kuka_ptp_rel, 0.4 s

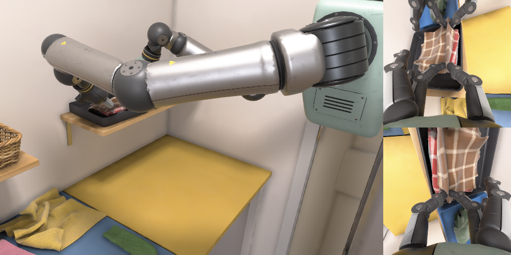R joints 48 -16 -11 68 -41 -98 62, 712 25 1174, 37 6 -93, 93 -7 37, 0, tips 0 -7 145, 23 78 145, 0 10 147, -23 84 143. L joints 69 31 -53 51 -73 16 89, 719 146 1172, 20 -76 -62, -93 6 -37, 0, tips 0 8 146, 23 -78 145, 0 -10 148, -23 -77 145. Torso joints 942. Base. Camera -24 854 1549, 47 -79 -41, -84 -54 8

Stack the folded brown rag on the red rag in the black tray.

R: PTP_REL {A1 0.20, A2 -0.10, A3 0.08, A4 -0.58, A5 0.10, A6 -0.20, A7 -0.13}
R: GRIP(0.1)
L: PTP_REL {A1 0.79, A2 -0.06, A3 -1.82, A4 -0.75, A5 0.34, A6 1.64, A7 0.57}
SET_torso({t1 1.2})
